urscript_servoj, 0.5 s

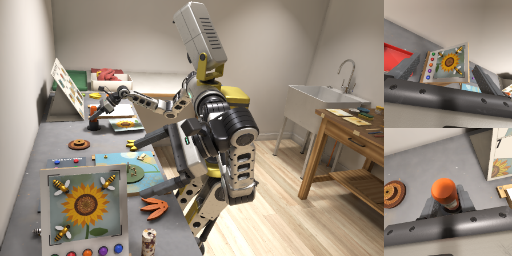R joints 18 38 -6 102 -139 63 2, 565 -325 71, 75 15 -64, 20 -98 0, 37. L joints -8 66 80 89 -94 103 1, 300 619 352, 85 -10 -51, 14 -90 41, 110. Torso joints 428. Base. Camera 310 1116 660, -18 -90 -39, -98 14 12
servoj([0.3163, 0.6675, -0.1068, 1.7786, -2.4301, 1.1012, 0.0333]) # right
rq_move(169) # right
servoj([-0.1448, 1.1519, 1.4021, 1.5580, -1.6428, 1.8016, 0.0226]) # left
rq_move(0) # left
set_torso([0.428])
set_base([0.000, 0.000, 0.0000])

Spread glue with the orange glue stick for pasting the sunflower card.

servoj([0.3633, 0.6914, -0.0984, 1.8161, -2.4134, 1.1753, 0.0682]) # right
rq_move(206) # right
set_base([0.000, 0.000, 0.0001])
